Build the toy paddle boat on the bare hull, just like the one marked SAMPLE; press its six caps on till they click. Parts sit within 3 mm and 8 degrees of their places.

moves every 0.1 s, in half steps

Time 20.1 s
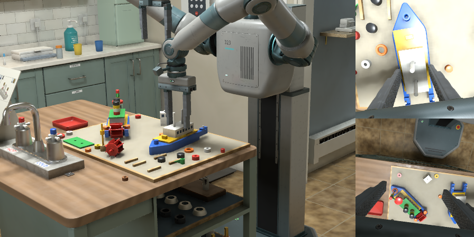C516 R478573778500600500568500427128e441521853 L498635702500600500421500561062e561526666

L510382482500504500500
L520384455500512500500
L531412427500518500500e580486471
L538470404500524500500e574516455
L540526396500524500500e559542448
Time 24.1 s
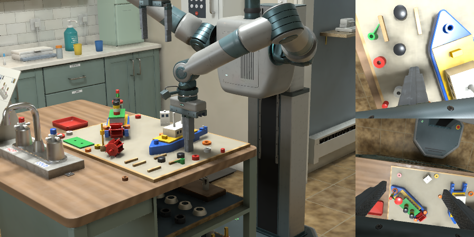C516 R478573778500600500568500427128e441521853 L506652678500600500435500576000e577546649

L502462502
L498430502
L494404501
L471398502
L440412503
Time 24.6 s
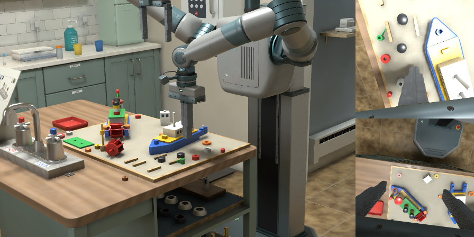C516 R479573778500600500568500427128e441521853 L505638678499600500435500576000e579539650

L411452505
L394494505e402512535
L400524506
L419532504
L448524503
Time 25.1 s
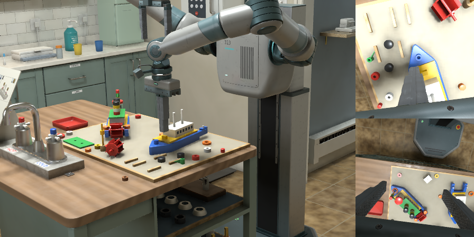C516 R478573778500600500568500427128e441521853 L486634679501600501435500576000e563540657

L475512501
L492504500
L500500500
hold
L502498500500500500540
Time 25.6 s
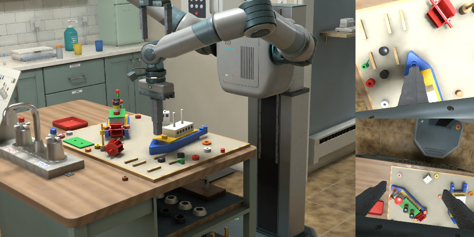C516 R479573778500600500568500427128e441521853 L481637680500600500435500576000e559542658

L506484501500500500540
L510460502500500500534
L524428510
L541404517
L560390526
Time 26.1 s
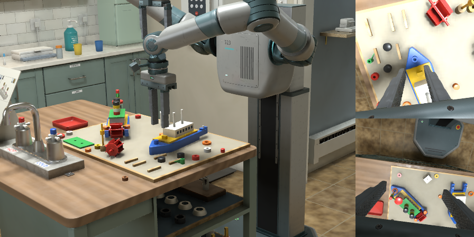C516 R478573778500600500568500427128e441521853 L483630680500600500435500576043e563537658

L573390531e567432505
L586412536
L601446543
L606496547
L605542544
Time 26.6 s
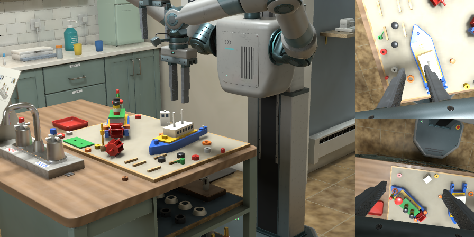C516 R478573778500600500568500427128e441521853 L502612689499600500435500576043e580525658

L599576541
L594592540e528524478
L578602534e511532480
L558612525e490542479
L535610516
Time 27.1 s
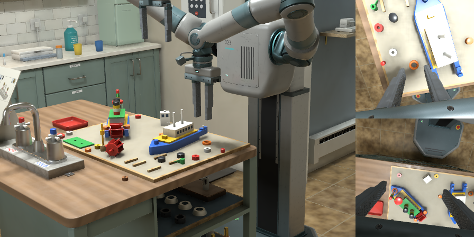C516 R479573778500600500568500427128e441521853 L520631696500600500435500576043e585530653

L519594508
L507562504
L503532503
hold
hold
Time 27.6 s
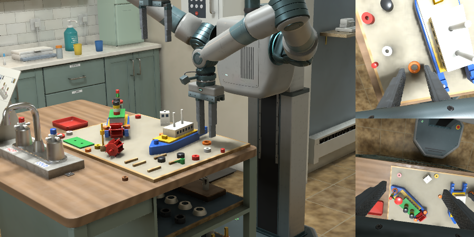C516 R478573778500600500568500427128e441521853 L522644697500600500435500576043e581537651

hold
L502502500
L500516498
L500530498
L500538498
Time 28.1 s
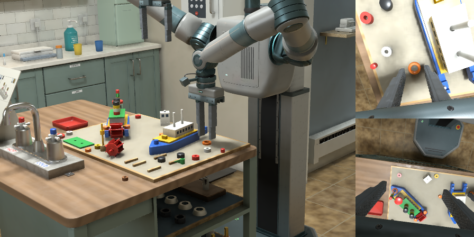C516 R478573778500600500568500427128e441521853 L522647697500600500435500576043e580539650

L500536498
L502526500
hold
hold
hold
